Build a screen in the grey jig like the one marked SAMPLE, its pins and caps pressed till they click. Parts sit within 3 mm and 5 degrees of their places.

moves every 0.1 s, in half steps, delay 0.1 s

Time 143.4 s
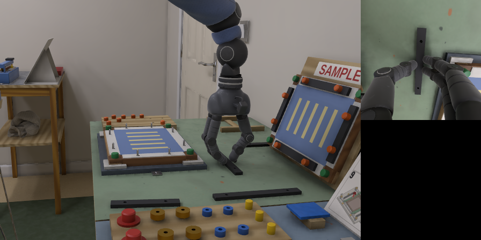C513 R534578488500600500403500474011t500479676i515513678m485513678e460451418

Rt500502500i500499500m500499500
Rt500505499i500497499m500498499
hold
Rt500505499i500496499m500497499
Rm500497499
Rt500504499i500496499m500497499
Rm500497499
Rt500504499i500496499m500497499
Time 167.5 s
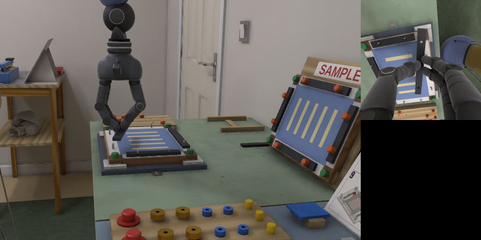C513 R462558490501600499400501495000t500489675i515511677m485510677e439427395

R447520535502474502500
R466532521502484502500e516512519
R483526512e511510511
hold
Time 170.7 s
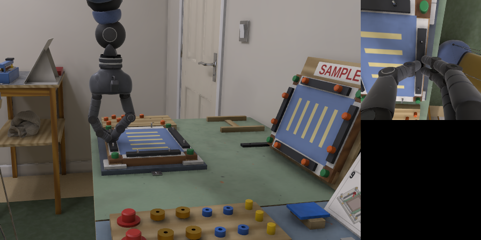C513 R456569499499600501403500475000t500489675i515511677m485511677e448433404

Rt500503498i500498499m500497499
Rt500497500i500503500m500503500
Rt500492502i500507501m500507501
Rt500491502i500508501m500508501
Rt500492502i500506501m500505501
Ri500502501
Rt500499500
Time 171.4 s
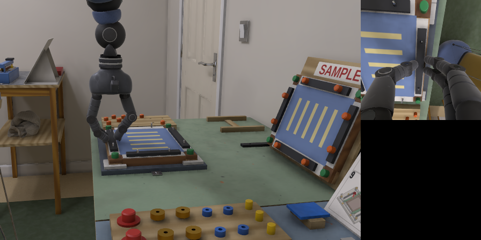C513 R456569499499600501403500475014t500481676i515518678m485518678e448433404

Rt500501500
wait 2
R506476503500504500500e488480497
R519452506500510500500
R545456514500522500500
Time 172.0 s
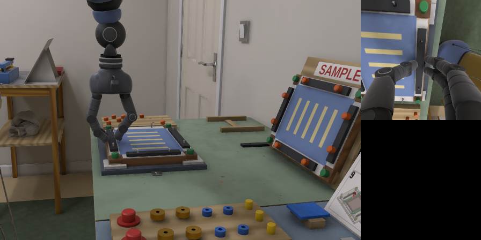C513 R457568499499600501403499476015t500481676i515518678m485518678e447432404

R570482520498532500500
R587500524498538500500e521510530
R587506526500538500500e521512532
R585506524500540498500e521512530
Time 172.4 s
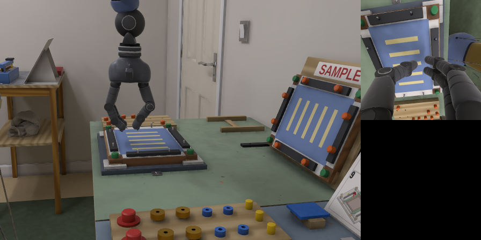C513 R470562503499600501400499497015t500481676i515518678m485518678e448430407

R584506522500540498500e523516532
R584508522500540498500
R587508524500540498500
R587508524500538496500
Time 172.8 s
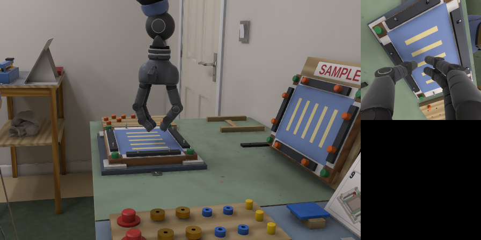C513 R489563508499600501404498526015t500481676i515518678m485518678e453434415

R583508525500538496500e524520544
R583506525498538498500e524518548
R585506524498538498500e525522550
R585508524500540498500e524528548
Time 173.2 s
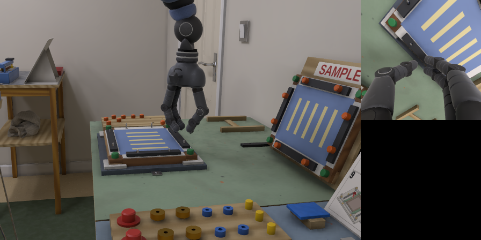C513 R508565512499600501415499553015t500481676i515518678m485518678e458439424

R585508524500540496500e523528550
R587506524500540496500e523528556
R587506524500538498500
R585508524500538498500
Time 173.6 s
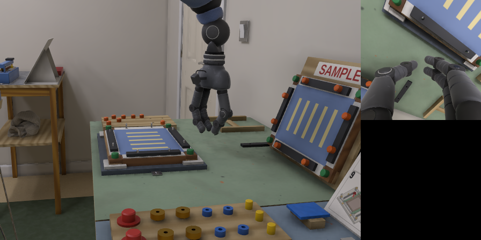C513 R527566517499600501434499575015t500481676i515518678m485518678e463444436

R585508524498538496500
R582508523498538496500
R580508523500538498500
R564514518500530498500
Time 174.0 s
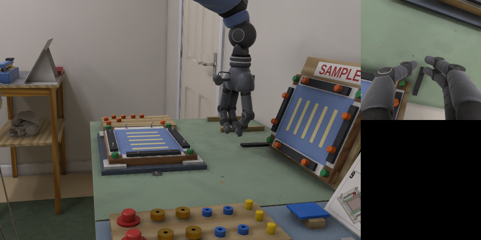C513 R545567522499600500459500591015t500481676i515518678m485518678e468452450

R545518514498522496500e509528557
R523512510
hold
R498500500500500498500
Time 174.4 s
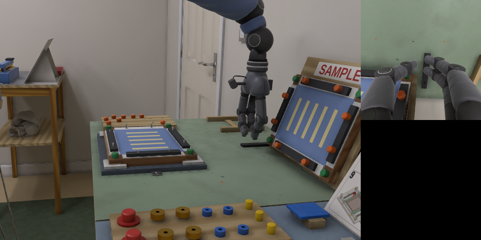C513 R556570525499600500475500597015t500481676i515518678m485518678e470458462

hold
hold
R498500502
hold
